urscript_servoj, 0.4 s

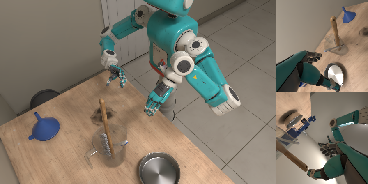R joints 41 44 -54 120 124 -13 -146, 337 25 200, 81 59 0, -58 79 19, 48, tips 10 2 82, 14 60 83, 3 59 83, -8 60 80, -19 61 71. L joints 65 67 -22 126 75 -106 44, 309 221 260, 0 0 -100, -100 0 0, 63, tips 10 8 81, 14 -69 82, 3 -70 83, -8 -70 80, -19 -69 68. Torso joints 419. Camera 603 502 814, -39 -50 -77, -78 62 0
servoj([0.7212, 0.7728, -0.9512, 2.0986, 2.1618, -0.2212, -2.5537]) # right
rq_move(63) # right
set_thumb([0.010, 0.002, 0.082]) # right
set_index([0.014, 0.060, 0.083]) # right
set_middle([0.003, 0.059, 0.083]) # right
set_ring([-0.008, 0.060, 0.080]) # right
set_little([-0.019, 0.061, 0.071]) # right
servoj([1.1301, 1.1655, -0.3817, 2.2066, 1.3112, -1.8447, 0.7612]) # left
rq_move(0) # left
set_thumb([0.010, 0.008, 0.081]) # left
set_index([0.014, -0.069, 0.082]) # left
set_middle([0.003, -0.070, 0.083]) # left
set_ring([-0.008, -0.070, 0.080]) # left
set_little([-0.019, -0.069, 0.068]) # left
set_torso([0.419])

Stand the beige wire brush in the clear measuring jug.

halt
